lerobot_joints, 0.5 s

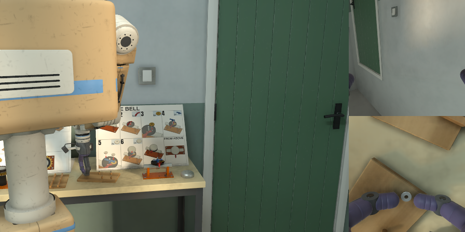R joints 24 1 1 56 -4 -79 6, 425 -293 10, 0 0 -100, 100 -7 0, 15, tips 0 -17 130, 0 15 131. L joints 19 68 23 121 -52 42 0, 348 255 617, 32 -94 -7, 94 33 -4, 126, tips 0 75 146, 0 -74 147. Torso joints 707. Base. Camera -893 153 553, 81 -55 -21, -57 -82 1
{"right_j1.pos": 23.6, "right_j2.pos": 1.5, "right_j3.pos": 1.4, "right_j4.pos": 55.6, "right_j5.pos": -3.7, "right_j6.pos": -78.9, "right_j7.pos": 5.6, "right_grip.pos": 12, "right_thumb_x.pos": 0.0, "right_thumb_y.pos": -16.6, "right_thumb_z.pos": 130.0, "right_index_x.pos": 0.0, "right_index_y.pos": 15.2, "right_index_z.pos": 130.5, "left_j1.pos": 19.2, "left_j2.pos": 67.6, "left_j3.pos": 23.2, "left_j4.pos": 120.8, "left_j5.pos": -51.8, "left_j6.pos": 41.7, "left_j7.pos": 0.2, "left_grip.pos": 100, "left_thumb_x.pos": 0.0, "left_thumb_y.pos": 74.6, "left_thumb_z.pos": 146.0, "left_index_x.pos": 0.0, "left_index_y.pos": -74.1, "left_index_z.pos": 146.5, "t1.pos": 706.6, "forward.pos": 0.0, "left.pos": 0.0, "turn_left.pos": 0.0}

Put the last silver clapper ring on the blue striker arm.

{"right_j1.pos": 23.8, "right_j2.pos": 1.5, "right_j3.pos": 1.4, "right_j4.pos": 54.7, "right_j5.pos": -3.7, "right_j6.pos": -78.1, "right_j7.pos": 5.6, "right_grip.pos": 4, "right_thumb_x.pos": 0.0, "right_thumb_y.pos": -11.5, "right_thumb_z.pos": 129.9, "right_index_x.pos": 0.0, "right_index_y.pos": 10.2, "right_index_z.pos": 130.4, "left_j1.pos": 19.2, "left_j2.pos": 67.6, "left_j3.pos": 23.1, "left_j4.pos": 120.8, "left_j5.pos": -51.8, "left_j6.pos": 41.7, "left_j7.pos": 0.1, "left_grip.pos": 100, "left_thumb_x.pos": 0.0, "left_thumb_y.pos": 74.6, "left_thumb_z.pos": 146.0, "left_index_x.pos": 0.0, "left_index_y.pos": -74.1, "left_index_z.pos": 146.5, "t1.pos": 706.6, "forward.pos": 0.0, "left.pos": 0.0, "turn_left.pos": 0.0}
